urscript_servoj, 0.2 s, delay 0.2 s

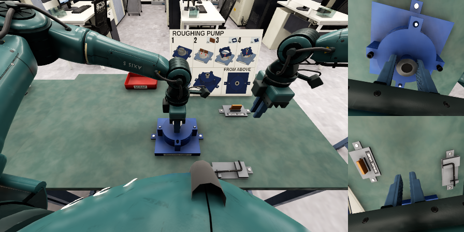R joints 118 40 -124 102 -72 71 -47, 466 -200 145, 0 0 -100, -99 -17 0, 14. L joints 101 22 -112 103 -82 70 -3, 418 56 80, -2 0 -100, -99 -16 2, 36. Torso joints 422. Base. Head 10 49. Camera 106 13 487, 65 11 -75, 17 -99 0
servoj([2.0572, 0.6950, -2.1708, 1.7743, -1.2505, 1.2446, -0.8253]) # right
rq_move(222) # right
servoj([1.7688, 0.3859, -1.9614, 1.7937, -1.4371, 1.2281, -0.0608]) # left
rq_move(172) # left
set_torso([0.422])
set_base([0.000, 0.000, 0.0000])
set_head([0.1699, 0.8516])

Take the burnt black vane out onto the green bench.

servoj([2.0579, 0.6955, -2.1709, 1.7755, -1.2508, 1.2445, -0.8245]) # right
servoj([1.7810, 0.3902, -1.9521, 1.8016, -1.4261, 1.2395, -0.0594]) # left
rq_move(255) # left
set_head([0.1702, 0.8505])
